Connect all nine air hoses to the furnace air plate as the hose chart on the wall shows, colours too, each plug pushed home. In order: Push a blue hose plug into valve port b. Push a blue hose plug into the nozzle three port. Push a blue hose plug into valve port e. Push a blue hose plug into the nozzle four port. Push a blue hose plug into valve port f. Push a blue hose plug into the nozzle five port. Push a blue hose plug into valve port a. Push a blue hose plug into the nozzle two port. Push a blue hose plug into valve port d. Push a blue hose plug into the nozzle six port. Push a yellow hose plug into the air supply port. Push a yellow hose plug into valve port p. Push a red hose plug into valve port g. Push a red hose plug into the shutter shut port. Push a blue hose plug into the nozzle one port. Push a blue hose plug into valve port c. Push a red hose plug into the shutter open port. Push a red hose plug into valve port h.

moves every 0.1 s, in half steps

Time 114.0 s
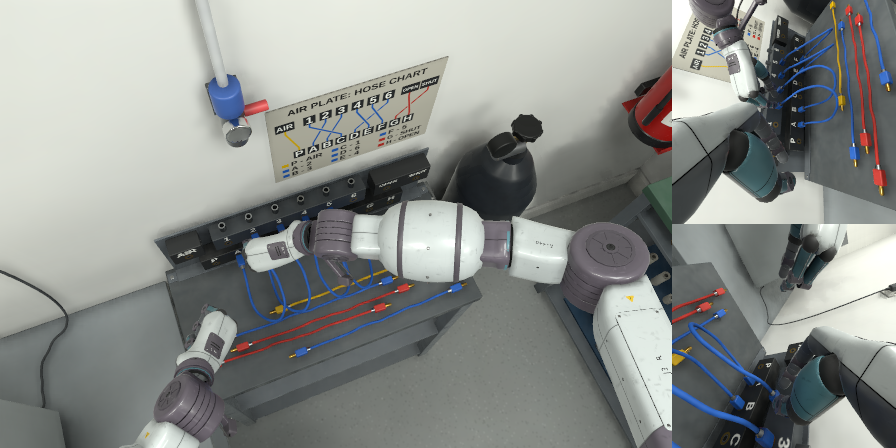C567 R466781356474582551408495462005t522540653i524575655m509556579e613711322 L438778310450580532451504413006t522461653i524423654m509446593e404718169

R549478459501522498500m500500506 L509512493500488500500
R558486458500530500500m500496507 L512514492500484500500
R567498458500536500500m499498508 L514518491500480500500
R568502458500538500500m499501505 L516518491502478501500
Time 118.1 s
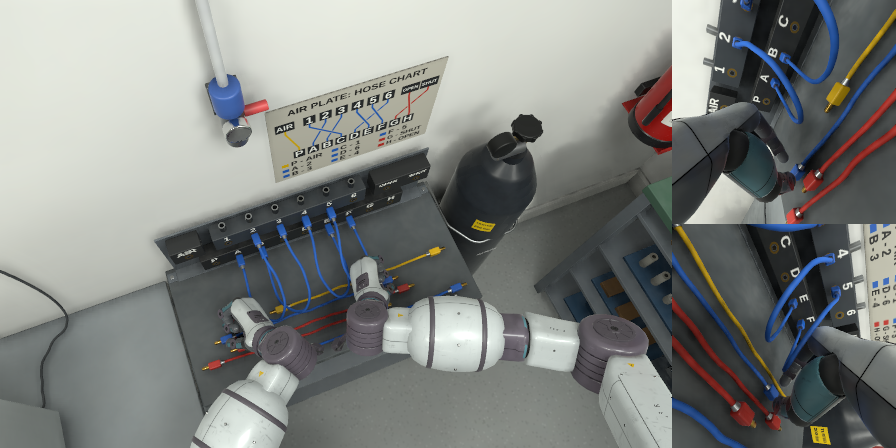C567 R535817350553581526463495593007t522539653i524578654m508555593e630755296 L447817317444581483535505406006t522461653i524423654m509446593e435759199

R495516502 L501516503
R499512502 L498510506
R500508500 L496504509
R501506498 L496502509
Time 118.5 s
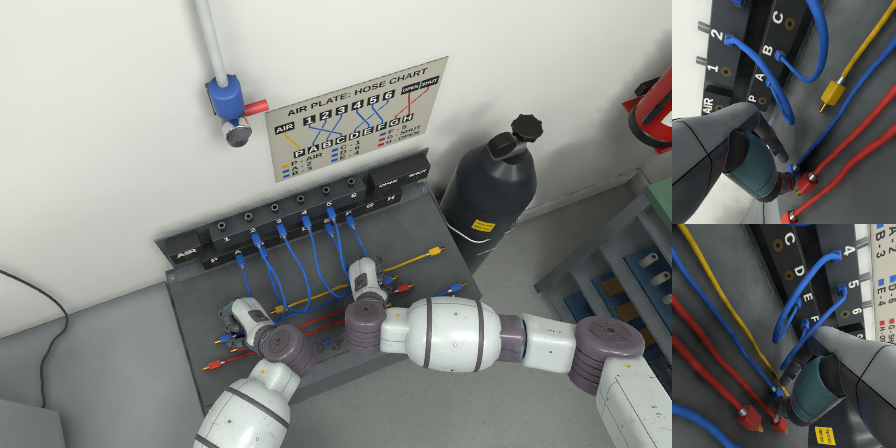C567 R535819350553581525464495593007t522539653i524578654m508555593e629757295 L447820318443581483536505407007t522461653i524423654m509446593e436760200

R501504498 L498502506
R500504500 L500504500
R500504500 L502506494t500500501
R500504500 L502508494
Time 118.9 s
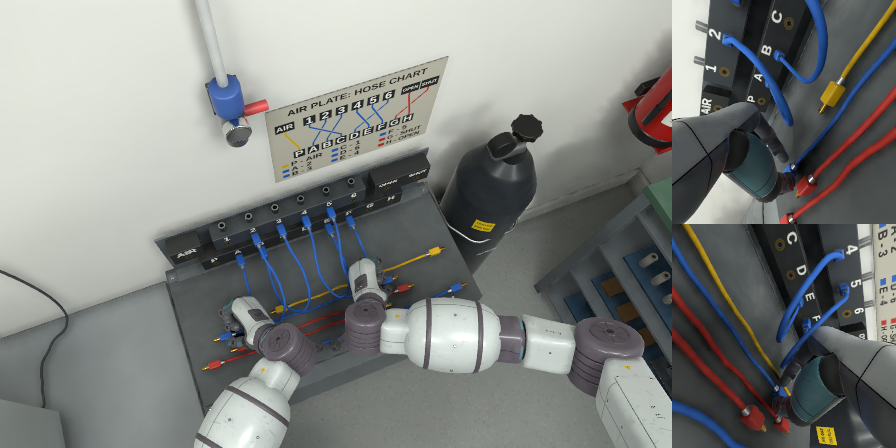C567 R534820350553581525464495593007t522539653i524578654m508555593e628757295 L447821318443581483536505407007t521461653i524423654m509446593e437760200

R500506500 L501508496
R500508500 L501510498
Rt500500501
Lt500501500
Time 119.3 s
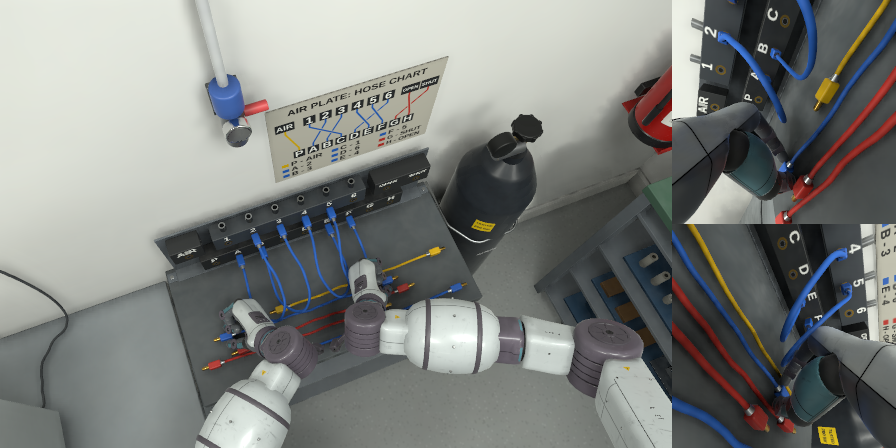C567 R534821350553581525464495593007t521539653i524578654m508555593e628757295 L447822318443581482536505407006t521461654i524423654m509446593e437761200

hold
hold
Rt500502500 Lt501497500
Rt500506500i500497501 Lt501494500i500503501
hold
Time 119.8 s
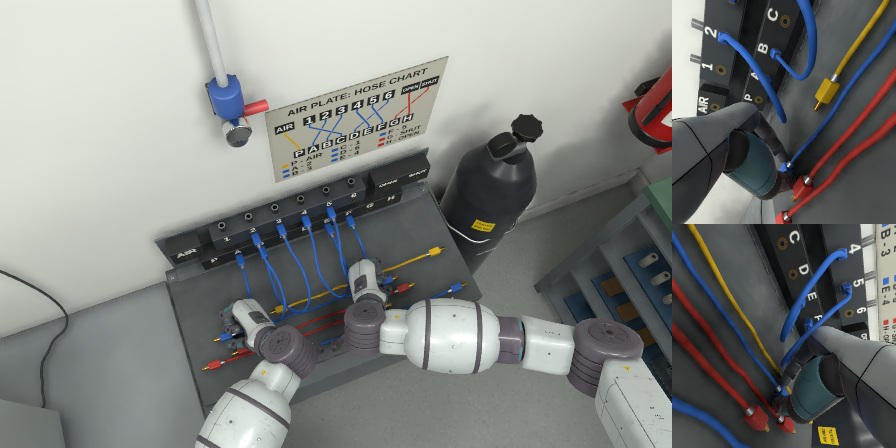C567 R534821350553581525464495593005t521541654i524578655m508555593e628757295 L447822318443581483536505407004t521459654i524423655m509446593e437761200

Rt500506500i500496500 Lt500494499i500504500
Rt501508498i501492498 Lt501493498i501507498
Rt503522492i504477492m500500497 Lt502480493i503520493m500500497
Rt505535485i507465485m500499496 Lt503477491i504523491m500501496
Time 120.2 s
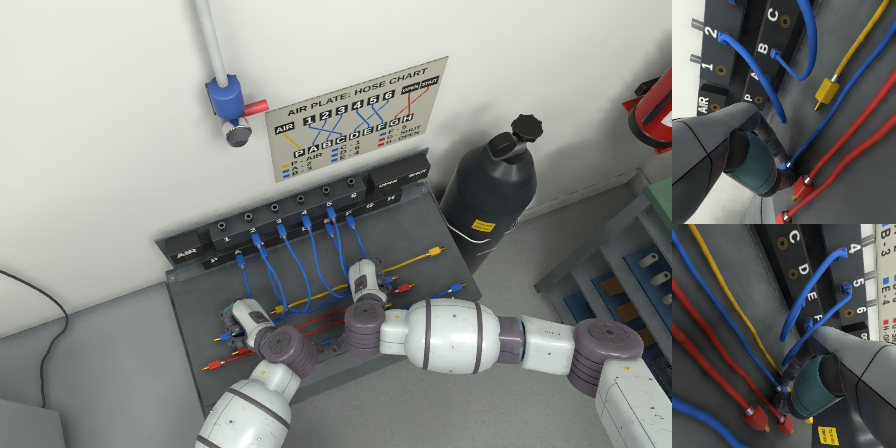C567 R535821350553581525464495593000t521545654i524576655m508555592e628757295 L447822318443581483536505407000t521456653i524425655m509446592e437761200

Rt505538482i507461481 Lt502483494i503517494
Rm500500496 Lm500500496
Rm500500496 Lm500500496
R500498500m500500496 L500498500m500500496
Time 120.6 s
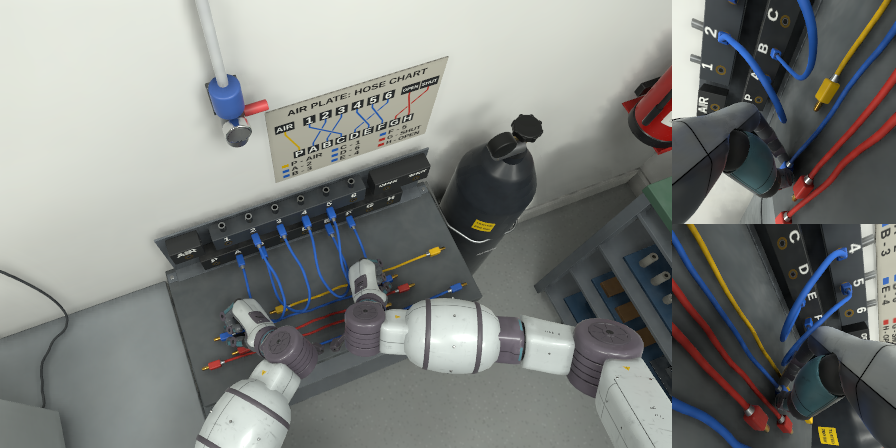C567 R535821350553581525464495593000t519546653i525575655m508554587e628757295 L447822318443581483536505407000t521456653i524426655m509446587e437761200

R501490498m500500496 L501490498m500500496
R501480496e504490510 L501480496
R502474494m500500496 L502474494m500500496e488488502
R502476494 L502476494
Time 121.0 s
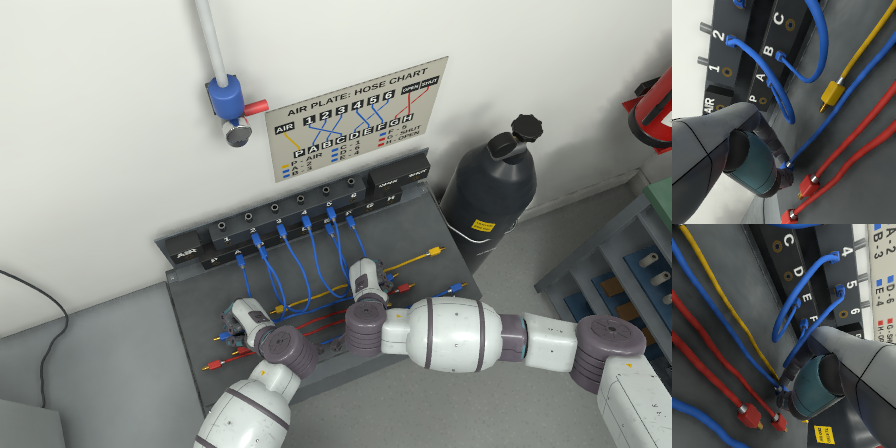C567 R535818349553581525464495593000t518547653i525575655m508554583e629756296 L447819317443581483535505407000t521456653i524426655m509446583e436760200

R501484498m500500497 L501482498m500499497
R500494500m500501497
hold
Lm500499498
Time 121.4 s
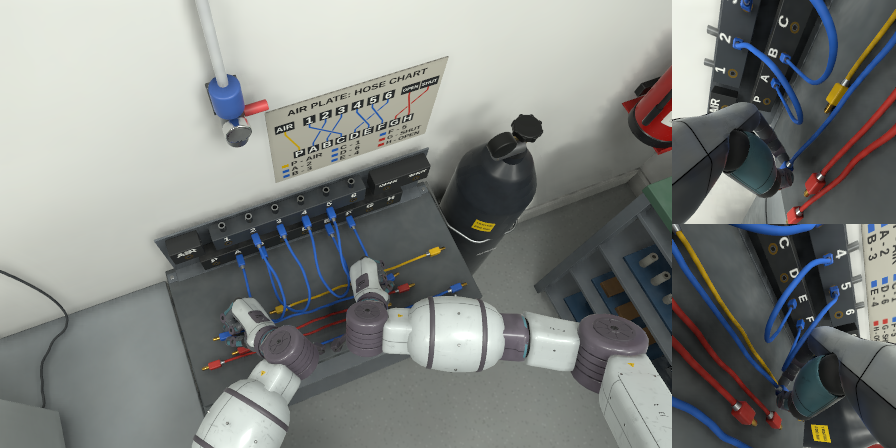C567 R535816349553581525464495593000t518547653i525575655m508555579e630755296 L447817317443581483536505407000t521456653i524426655m509445580e435759200

hold
R501500498 L499500497
R504498491 L503498488
R507494483 L509496478
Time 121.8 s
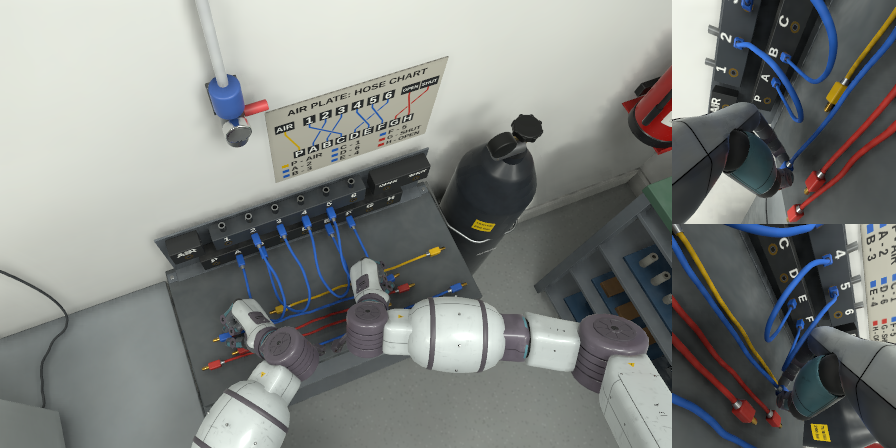C567 R535816348553581525464495593000t518547653i525575655m508555579e630755296 L448816316443581483536505407000t521456653i524426655m509444578e435759199

R512488470 L517488464500502500500
R517478457500498500500 L520478450500504500500
R519464447501494498500 L524464441500508500500
R517452447499492497500e531488504 L528452440497512501500t503480493i503521492e468478457
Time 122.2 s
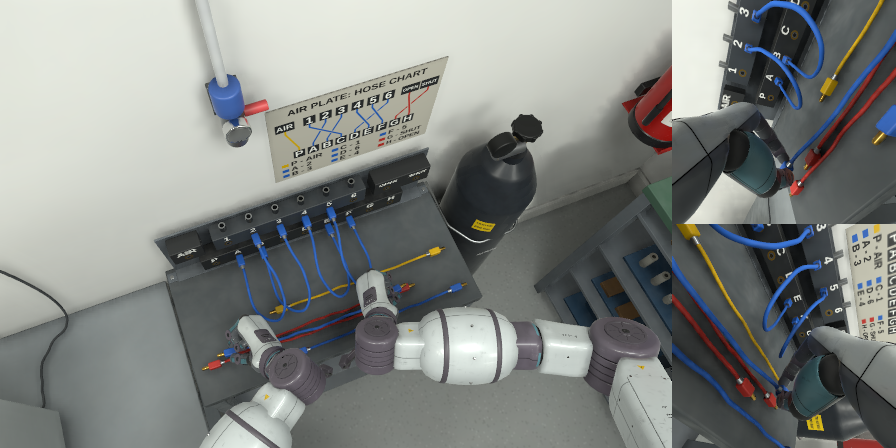C567 R539810339552581527461495592000t518547653i525575655m508555579e635756295 L452811305443581486531505405000t521456653i524426655m509444578e431758191

R515440457498488499500e532478511 L529440454497518501500t504476491i504524490e464470466
R513436473498486499500e535472514 L530436473498526499500t505472489i505527488e465466475
R515442489499482497500 L533440494498530499500t505469487i506530486e469468485
R514446503499480497500 L535446510500534500500t506465485i507533484e474470496
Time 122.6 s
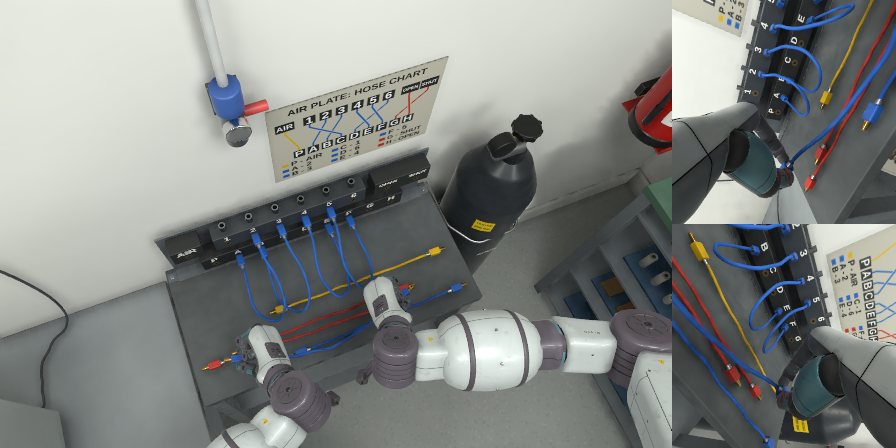C567 R542797334549581533450495586000t517547652i525575655m508555579e643750297 L459798301441580497512505401000t521456653i524426654m509444578e424751186

R514454514500478500500 L536454523500536500500t506464483i507535483e477472504
R515460521500478500500 L540460529498538499500e481472510
R516462526498478499500 L539460533500538500500t506464484e482472512
R515460527497478501500 L538460535500540500500
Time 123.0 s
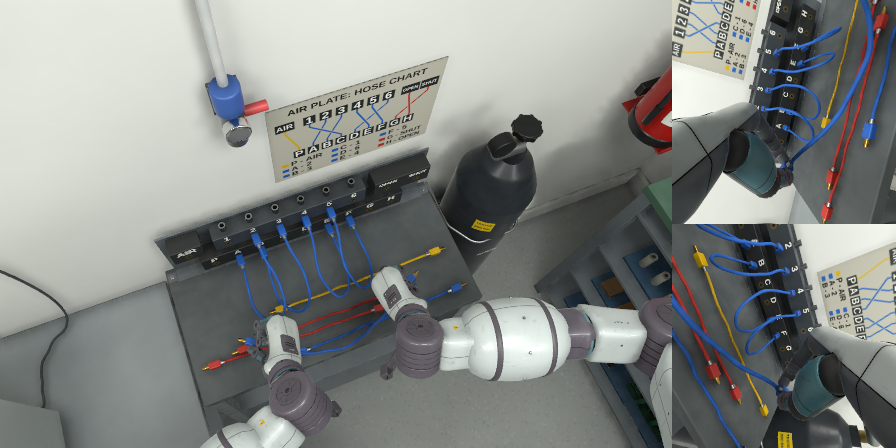C567 R544788339543581540437495577000t517547652i525575655m508555579e652742300 L467789308441580513485505401000t520455653i524426654m509444578e420746187

R516464526497476501500 L538464535500540500500
R515460527500476500500 L540464535501540498500
R514466529500478500500 L538470539501538498500
R511476532499478502500 L535480542501538498500
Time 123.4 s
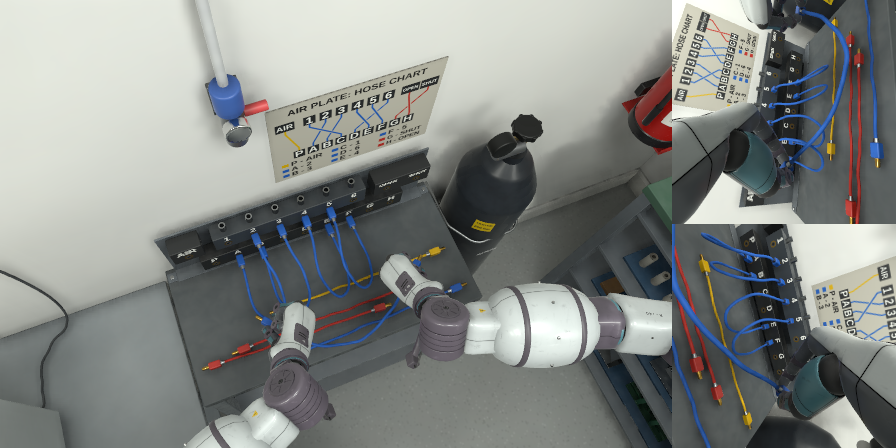C567 R547781345536580547425496566000t517547652i525575655m508555579e661734301 L475782316446580528459505409000t520455653i524426654m509444578e417740190

R509482538499476502500 L535490548501540498500
R506486543499476502500 L533498552500540500500
R504490545499476502500e532462502 L533506556500540500500e494472536
R503494546499476502500 L533510558501540498500
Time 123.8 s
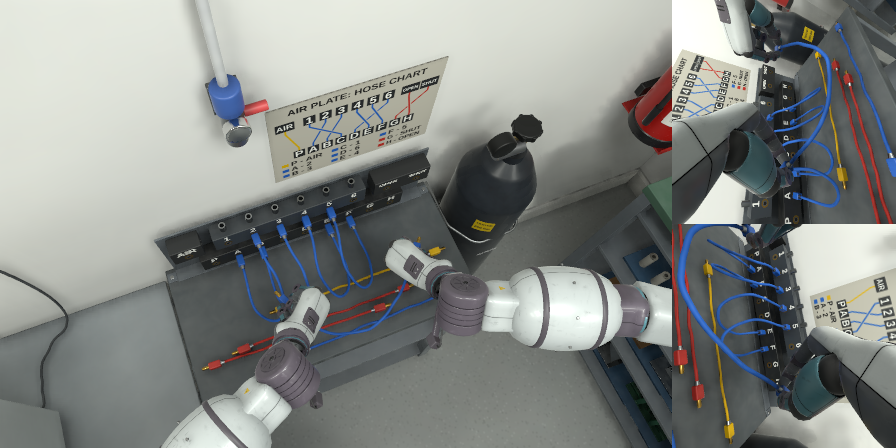C567 R547778354527581553414496551000t517547652i525575655m508555579e669727301 L483782327456579542435504424000t520455653i524426654m509444578e416736197

R502494548500476500500 L533510558499540497500
R501496546499476502500 L535512557499540497500
R503496546499478502500 L532512560501538498500
R504498543499480502500 L527518561501536498500
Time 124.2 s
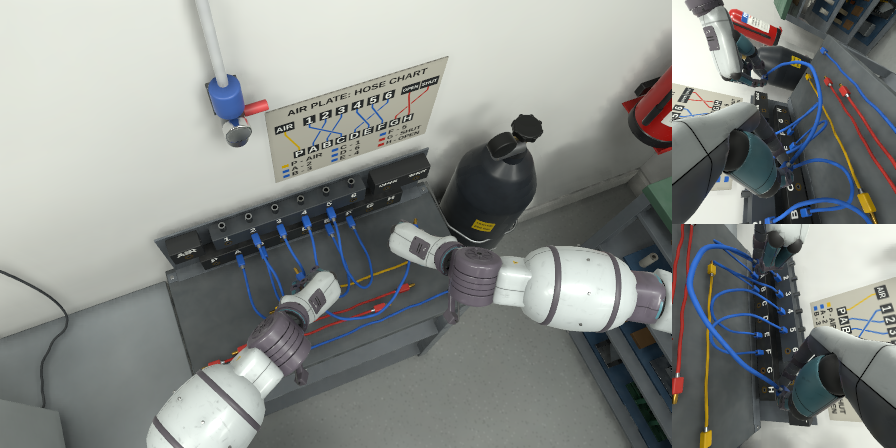C567 R547778363519581556407496537000t517547652i525575655m508555579e673721302 L490785339469579552417504445000t520455653i524426654m509444578e416730207

R501498535499482502500 L521528560501530498500
R502496527500486500500t510536483m500501500 L510538560501522498500
R500498515500492500500 L502552559499514497500
R499498508499496502500 L494558558t506463483
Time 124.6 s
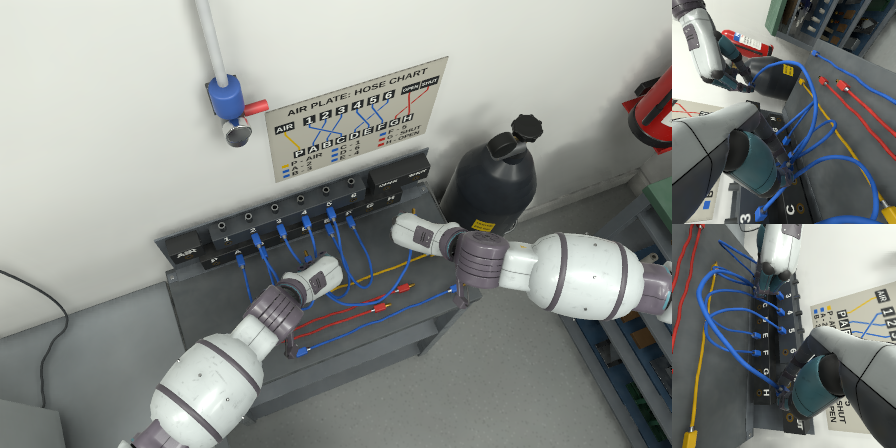C567 R547777368514581558404496529000t517547652i525575655m508556578e675718302 L492794351477580556410504457000t520455653i524426654m509444578e419726218

L490558552500502500500t505465485i506533485
L488554545t505469487i506530487
R500500500 L489548539t504475491i504524491m500499499e521500534
L491544533t504481494i503519494e520500532
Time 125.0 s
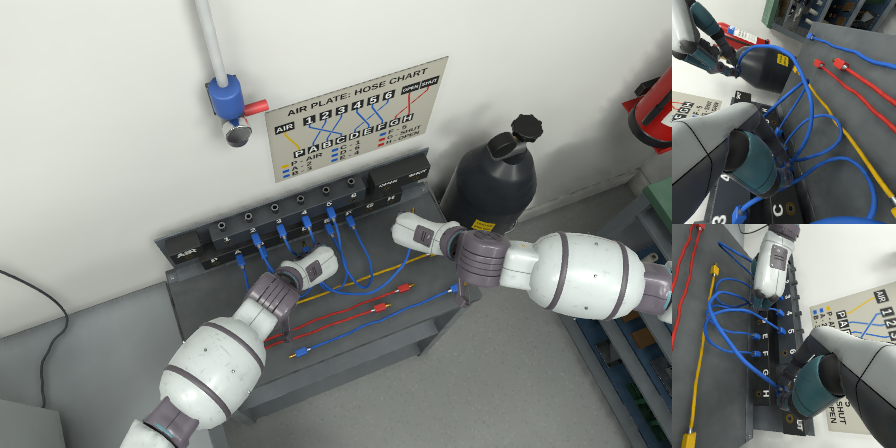C567 R547777368513581557404495529000t517547652i525575655m508556579e675718302 L490805360477580556410504457000t519455653i524426655m509444578e425727226

L493534529t504477492i504523492
L495528524t505473489i505527489m500500501
L496520516t506468488i506530487
L498514510t506465485i506533484m500501501
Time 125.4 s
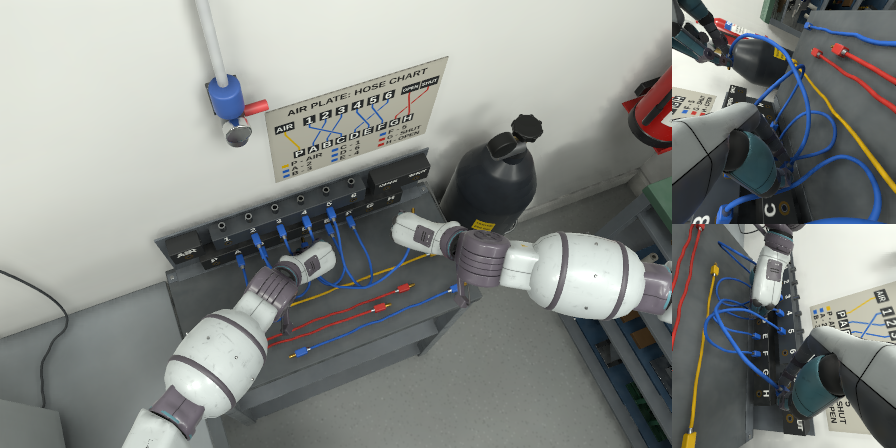C567 R547777368513581557404495529000t517547652i525575655m508556579e675718302 L489809365477580556410504457000t519455653i524426655m509444578e428728231

L498508506t506462483i506537482
Lt507462483
Rt511536483 Li507536482
hold
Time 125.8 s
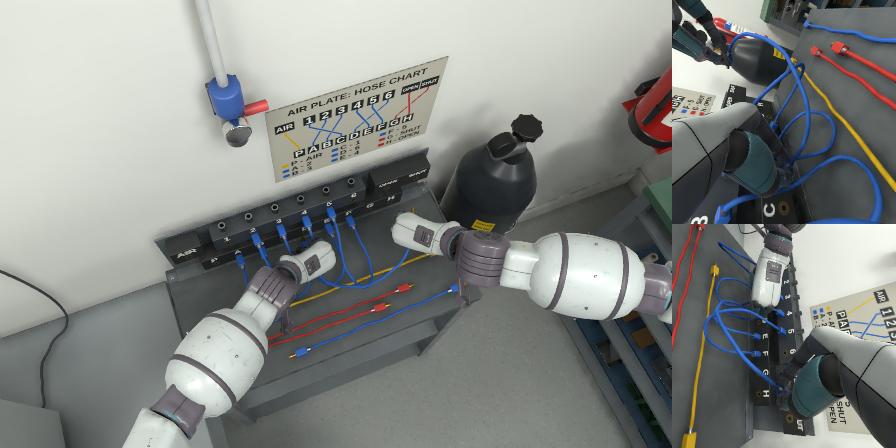C567 R547777368513581557404495529000t517547652i525575655m508556579e675718302 L489810365477579556410504457000t519455653i525427655m509444578e428728231

hold
L500506504
L505506509498498499500
L507508509
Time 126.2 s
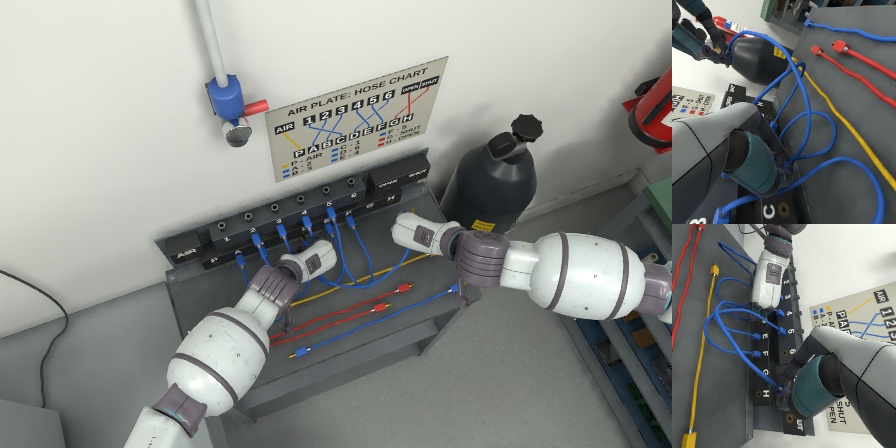C567 R547777368513581557404495529000t517547652i525575655m508556579e675718302 L490810366477580556410505456000t519455653i525427655m509444578e429728232

L509508510499498497500
L509506510499498497500
L509506510498498499500
L504504510
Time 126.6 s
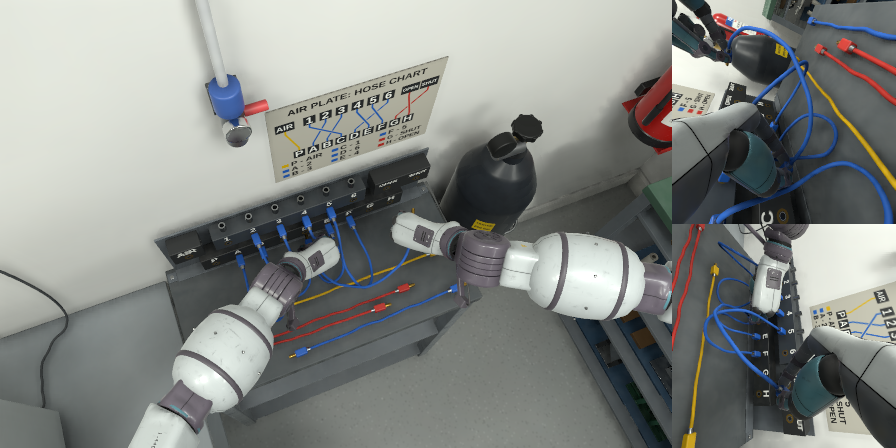C567 R547777368513581557404495529000t517547652i525575655m508556579e675718302 L492811367477580555411505455000t519455653i525427655m509444578e431730233

L498502510
L496502511
L496502511498498499500
L496502511
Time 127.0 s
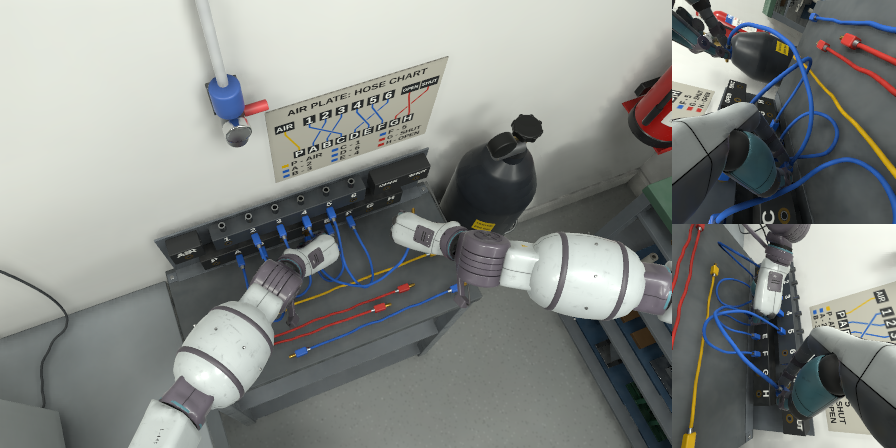C567 R547777368513581557404495529000t517547652i525575655m508556579e675718302 L491811369477580555411505455000t519455653i525427655m509444578e432729234

L496502511
L492502514
L491504516
L491504518
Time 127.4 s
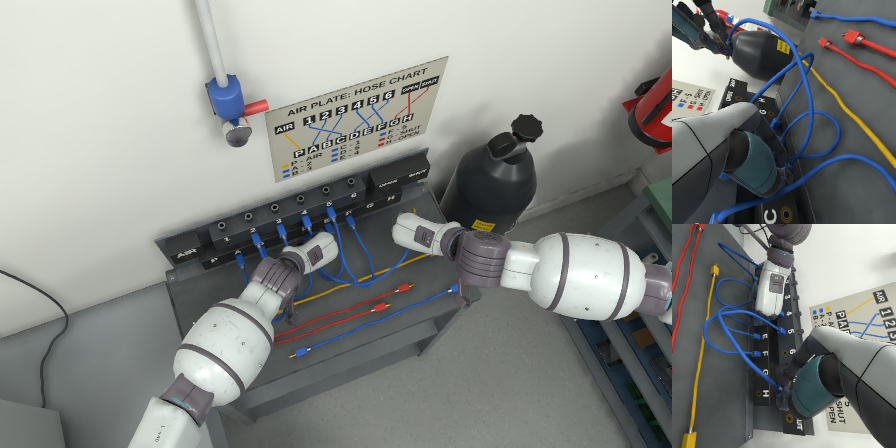C567 R547777368513581558404495529000t517547652i525575655m508556579e675718302 L491811371477580555411506455000t519455653i525427655m509445578e432729236

L490504520498498499500
L488504519
L487506523
L499504504500500500500
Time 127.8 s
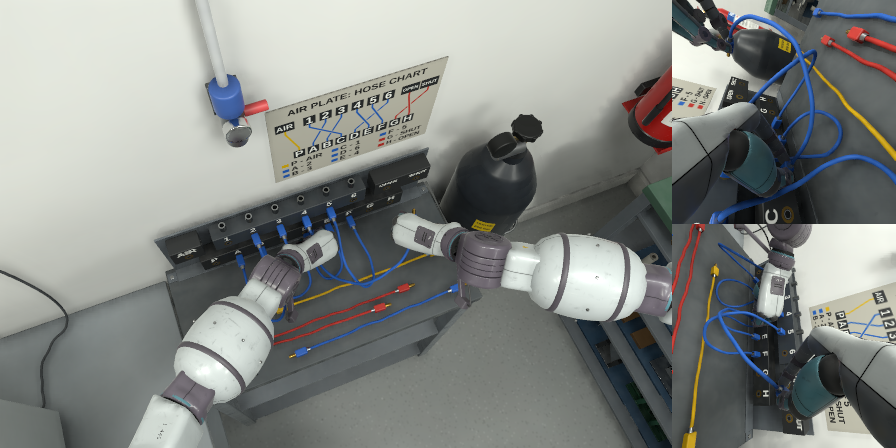C567 R547776368513581558404495529000t517547652i525575655m508556579e675718302 L490811372477580555411506454000t520456653i525427655m509445577e433728237

L497504501
hold
hold
hold
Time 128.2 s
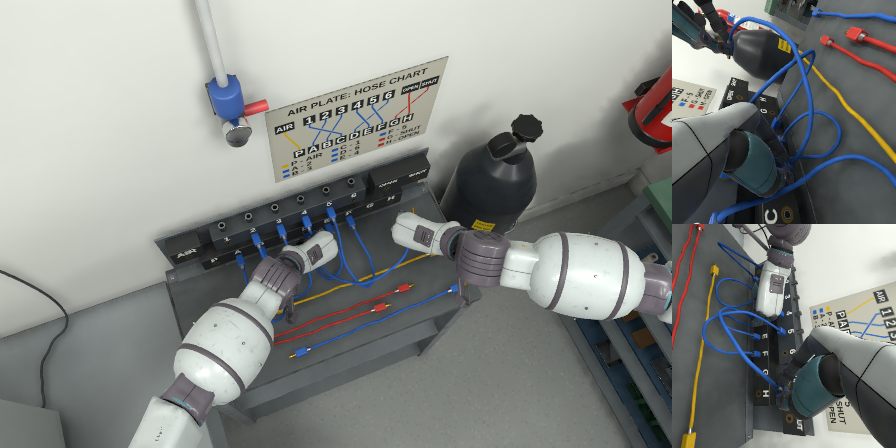C567 R547777368513581557404495529000t517547652i525575655m508556579e675718302 L490811371477580556411506454000t519455653i525427655m509445577e432729236

hold
L493504508496498500500
L491504512
L487504516497498501500
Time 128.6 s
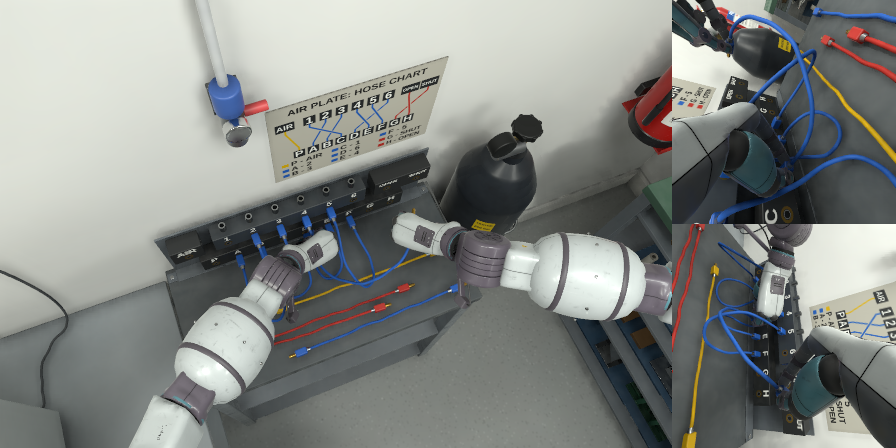C567 R547777368513581557404495529000t517547652i525575655m508556579e675718302 L490811371477580555412506454000t520456653i525427655m509445577e433729236

L485504522497498501500
L481506525
L480506529497498501500
L479506526
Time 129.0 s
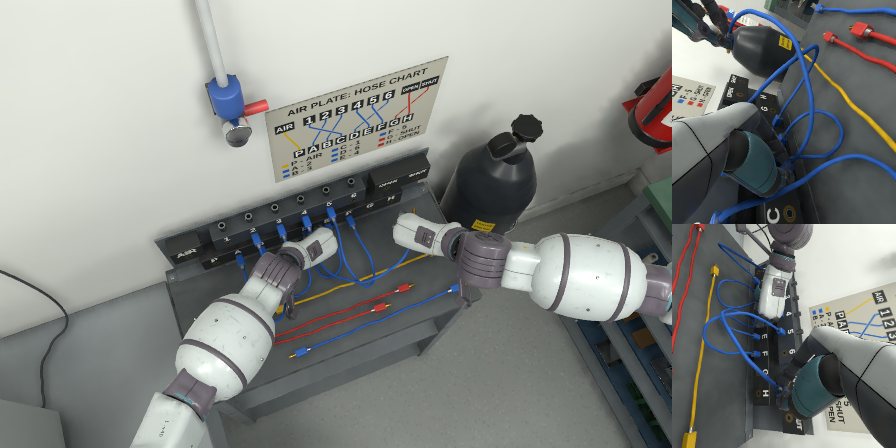C567 R548776368513581558404495529000t517547652i525575655m508556579e675718302 L490811373476581554412505453000t521456653i525427655m509445577e434729238

L481506520497496503500
L485506516
L489506511497496501500
L490506509
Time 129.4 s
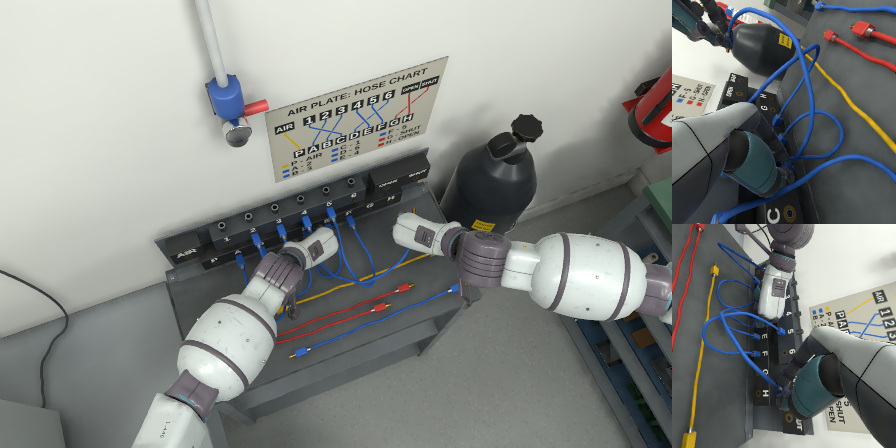C567 R547777368513581558404495529000t517547652i525575655m508556579e675718302 L490811373475580554412505452000t521456653i525427655m509445577e434730237

hold
hold
hold
Lt505465485i505533485m500500502
L491504507t503481493i502519493m500501507
